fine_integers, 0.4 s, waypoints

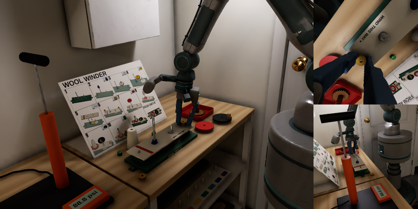R 483 143 62, 10 6 -99, 86 50 12, 24. Base. Camera -129 870 517, 66 -65 -37, -71 -70 -6
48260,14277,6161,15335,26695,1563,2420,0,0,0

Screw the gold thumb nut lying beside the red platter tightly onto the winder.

48250,13429,6161,24492,18017,1176,890,101,1,-1
